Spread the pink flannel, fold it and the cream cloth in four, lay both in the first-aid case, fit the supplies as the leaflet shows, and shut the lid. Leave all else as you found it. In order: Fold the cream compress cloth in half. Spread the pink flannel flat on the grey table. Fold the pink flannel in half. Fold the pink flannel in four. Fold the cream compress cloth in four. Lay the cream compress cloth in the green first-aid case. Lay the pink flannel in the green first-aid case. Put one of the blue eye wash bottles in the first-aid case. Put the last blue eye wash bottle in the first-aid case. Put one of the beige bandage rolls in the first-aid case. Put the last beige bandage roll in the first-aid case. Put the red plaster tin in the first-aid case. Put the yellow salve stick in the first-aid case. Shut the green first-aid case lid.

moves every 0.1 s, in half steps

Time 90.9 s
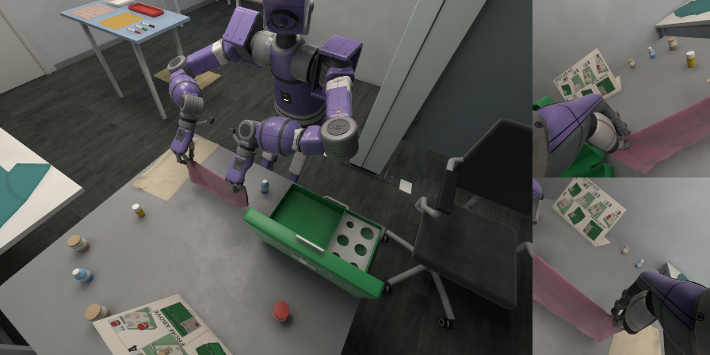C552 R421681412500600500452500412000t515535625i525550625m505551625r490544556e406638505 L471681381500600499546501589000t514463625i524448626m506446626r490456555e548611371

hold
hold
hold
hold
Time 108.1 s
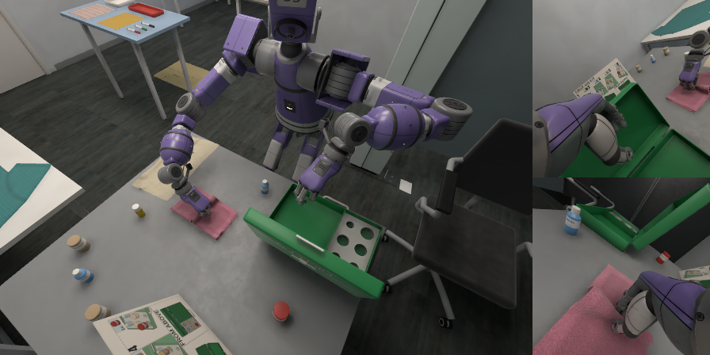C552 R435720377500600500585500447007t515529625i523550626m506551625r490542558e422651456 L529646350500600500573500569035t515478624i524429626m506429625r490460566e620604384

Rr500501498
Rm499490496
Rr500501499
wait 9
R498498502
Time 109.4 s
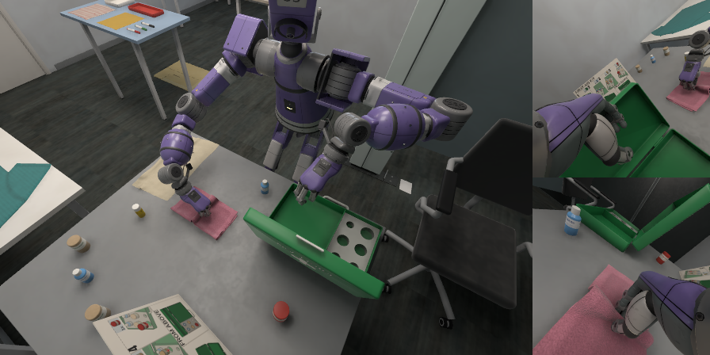C552 R435720377500600500585500447006t514529625i523550626m505550626r490543556e422651456 L529646350500600500573500569035t515478624i524429626m506429625r490460566e620604384

R498480502
R498458502m501491495e479478509
R498440502
R496426502i498489496
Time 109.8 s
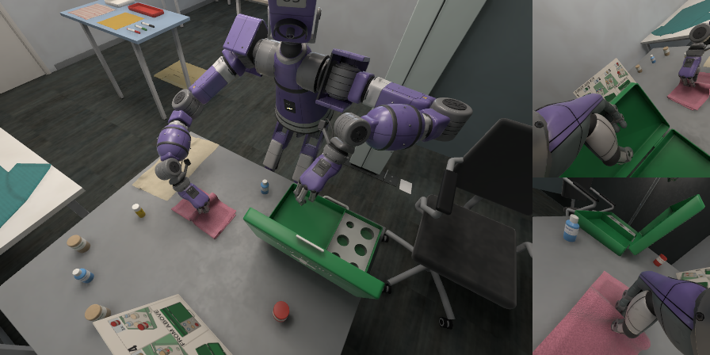C552 R435714377500600500585500447006t515529625i523550626m506550626r490543556e418647458 L529646350500600500573500569035t515478624i524429626m506429625r490460566e620604384

R492410503t502522493m498490495
R491400505
R491398505
R493410505e477460507
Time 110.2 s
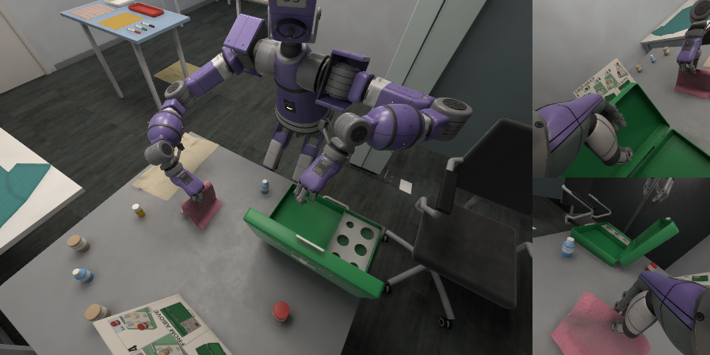C552 R433692378500600500585500447005t514529625i525548625m504550626r490543556e413639461 L529646350500600500573500569035t515478624i524429626m506429625r490460566e620604384

R495426505e482464502
R496452502
R498480500
hold
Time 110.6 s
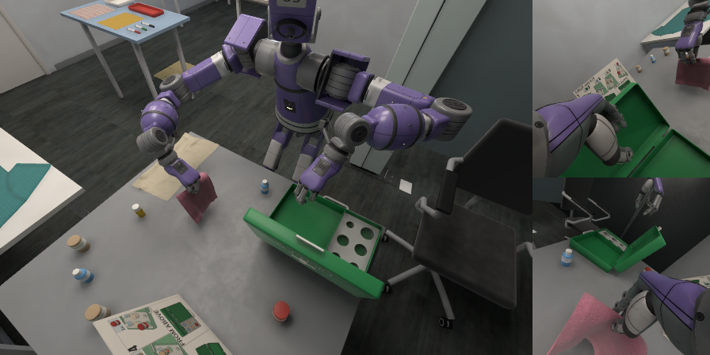C552 R433681379500600500585500447005t514529625i525548625m504550626r490543556e410634462 L529646350500600500573500569035t515478624i524429626m506429625r490460566e620604384

R500500500
hold
hold
hold
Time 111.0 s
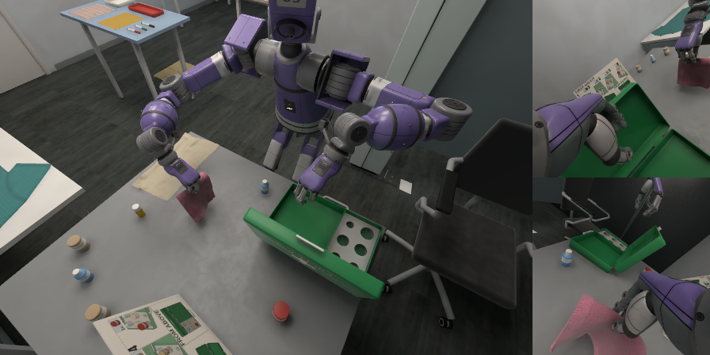C552 R433681379500600500585500447005t514529625i525548625m504550626r490543556e410634462 L529646350500600500573500569035t515478624i524429626m506429625r490460566e620604384

hold
hold
hold
hold
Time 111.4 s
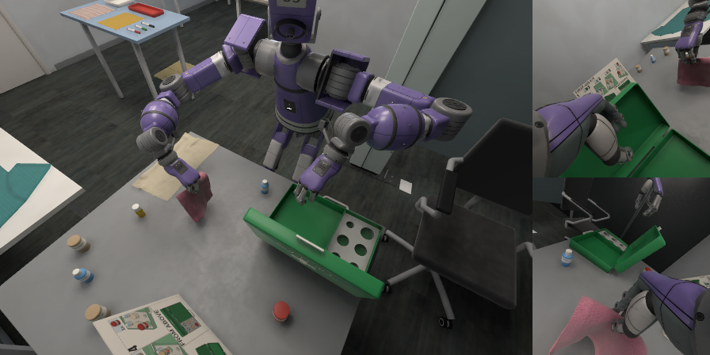C552 R433681379500600500585500447005t514529625i525548625m504550626r490543556e410634462 L529646350500600500573500569035t515478624i524429626m506429625r490460566e620604384

hold
hold
hold
R519514488
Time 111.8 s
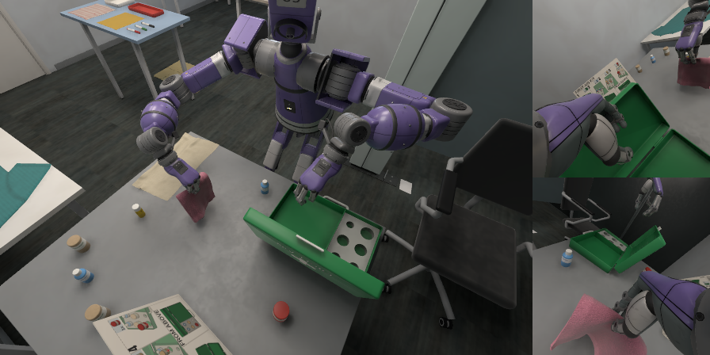C552 R433681379500600500585500447005t514529625i525548625m504550626r490543556e410634462 L529646350500600500573500569035t515478624i524429626m506429625r490460566e620604384

R537532475
R552550465
R559562460
R560572462
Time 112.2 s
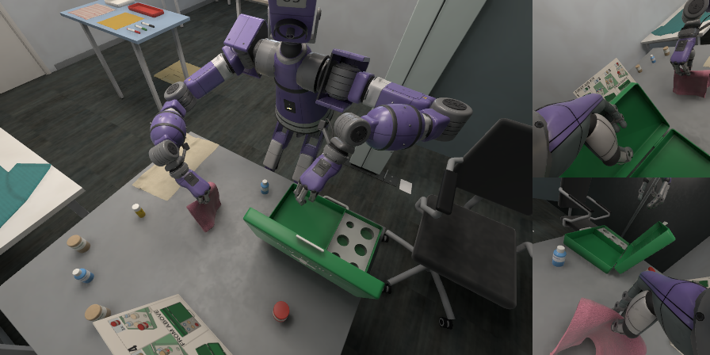C552 R443691372500600500585500447005t514529625i525548625m504550626r490543556e416640455 L529646350500600500573500569035t515478624i524429626m506429625r490460566e620604384

R558578462
R552580465
R550576467e546528462
R543562472e540520467
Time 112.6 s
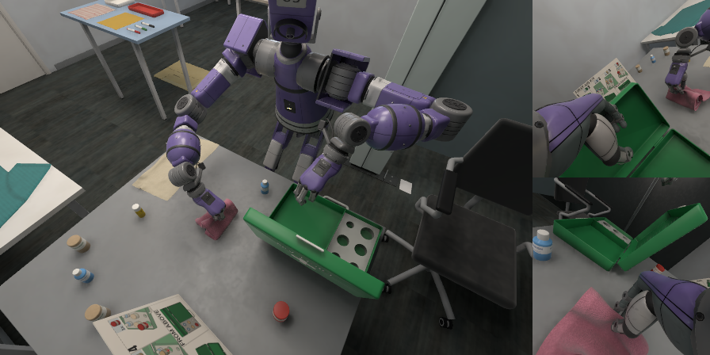C552 R454708364500600500585500447005t514529625i525548625m504550626r490543556e426647446 L529646350500600500573500569035t515478624i524429626m506429625r490460566e620604384

R537550475e538518469
R533542478e537516473
R528532482
R517518490
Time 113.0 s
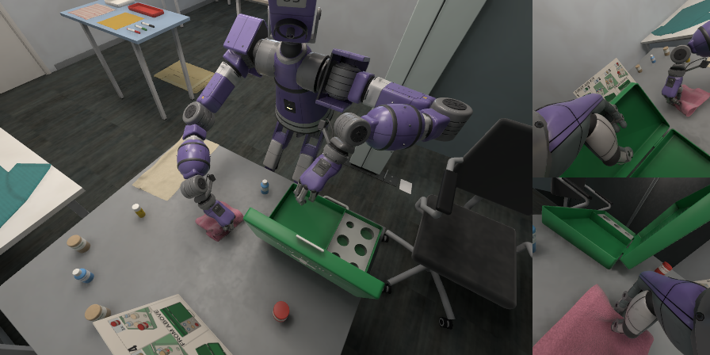C552 R461717359500600500585500447005t514529625i525548625m504550626r490543556e433650440 L529646350500600500573500569035t515478624i524429626m506429625r490460566e620604384

hold
R500504500
hold
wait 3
Rt502520494i497494497m501492495 Lt500502500i500497500m500497500
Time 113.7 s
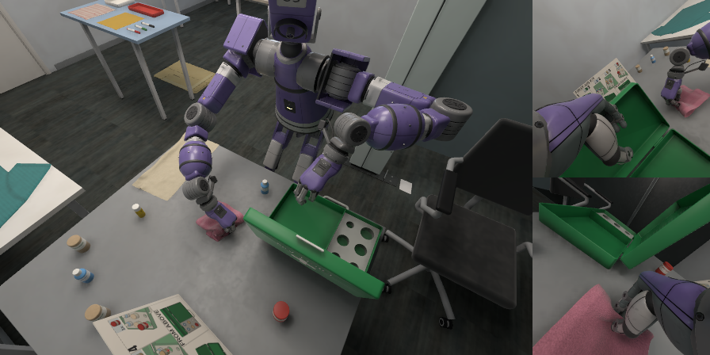C552 R462717359500600500585500447005t514529625i525548625m504550626r490543556e434650439 L529646350500600500573500569035t515478624i524429626m506429625r490460566e620604384

Rt501509497i499506500m502504498r500498504
Rt501495499i501519501m502516500r500499505
Rt500490500i500518500m502519500r500497507
Rt500487500i499520499m501520499r500499507
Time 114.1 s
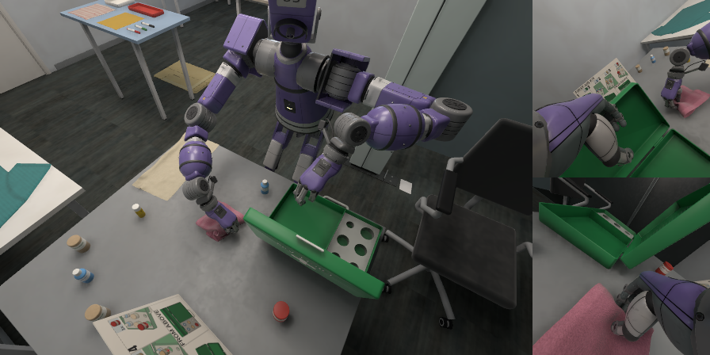C552 R463718359500600500585500447026t515525624i525566626m506566626r490540562e434651439 L529646350500600500573500569039t515480624i524426626m506426625r490460566e620604384

Rt500488500i498512499
Rt501490500i499506500m500505500
hold
R500500500
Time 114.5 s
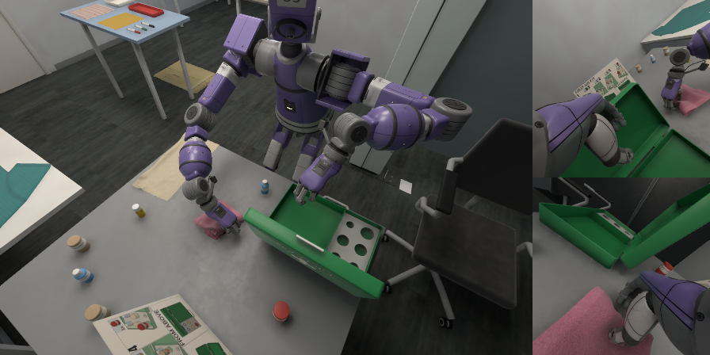C552 R462718359500600500585500447043t515516624i524574625m506575626r490540566e434651440 L529646350500600500573500569039t515480624i524426626m506426625r490460566e620604384

R504500498
R507502495t500499501
R509502493
R511500493t500502501
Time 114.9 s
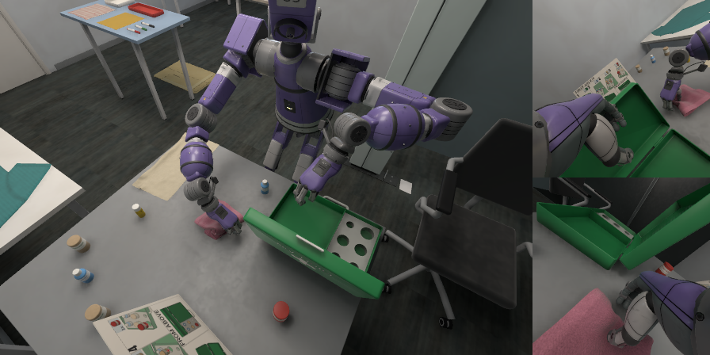C552 R464718358500600500585500447046t515513625i524574626m506574626r490540566e435650439 L529646350500600500573500569039t515480624i524426626m506426625r490460566e620604384

R513500492t500504500
R513500490t500505500
R513496490t500506500
R511482493t500506500
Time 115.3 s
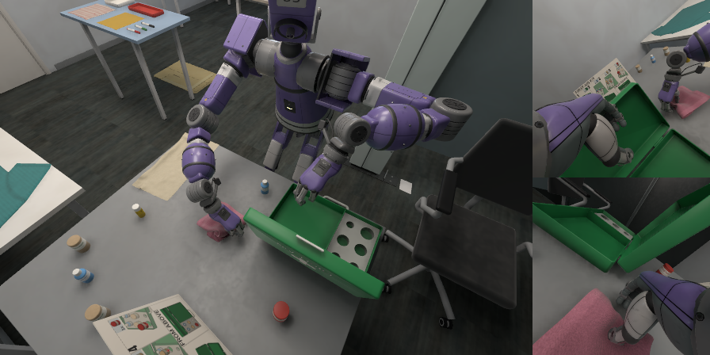C552 R467717356500600500585500447042t515517625i524574626m506574626r490540566e437650437 L529646350500600500573500569039t515480624i524426626m506426625r490460566e620604384

R508460497t500505499
R496448499500504498500
R483448496500512498500t500500499
R467464496500522500500t500498500
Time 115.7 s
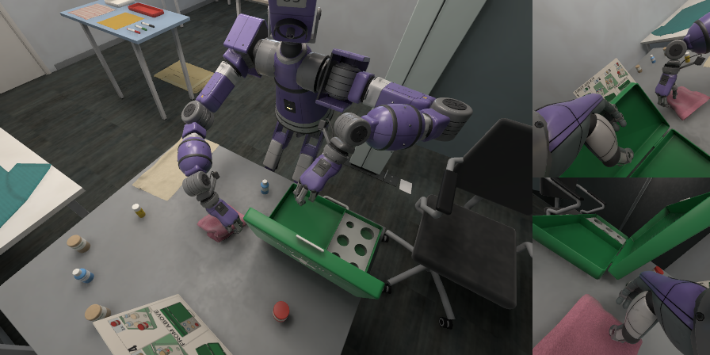C552 R465706355500600500581500442038t515521624i524574626m506574626r490540566e433647438 L529646350500600500573500569039t515480624i524426626m506426625r490460566e620604384

R455486496500528500500
R447500497500534500500
R445506497500536500500e474494521
R445506495500536500500
